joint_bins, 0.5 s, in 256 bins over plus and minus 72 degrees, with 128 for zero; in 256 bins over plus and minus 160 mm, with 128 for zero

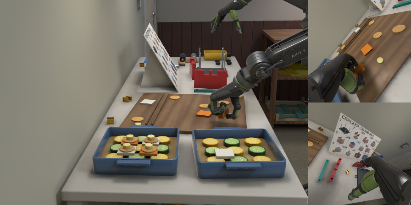R joints 114 7 -87 103 -103 95 -85, 420 71 1117, 0 0 -100, 100 0 0, 96, tips 15 -12 123, 21 106 124, 4 106 125, -13 107 122, -28 104 102. L joints 63 122 -91 107 124 -27 -40, 262 571 913, 3 -1 -100, -100 5 -3, 7, tips 18 -31 106, 18 -63 107, 6 -44 67, -10 -41 60, -21 -40 54. Torso joints 411. Base. Camera -110 1729 1367, 45 -84 -31, -88 -47 -2

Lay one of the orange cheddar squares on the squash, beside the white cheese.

128 128 128 128 128 128 128 255 128 128 128 128 128 128 128 128 128 128 128 128 128 128 128 128 128 129 128 128 127 129 16 128 128 129 128 128 128 128 128 130 128 128 131 127 129 130 128 128 128 128
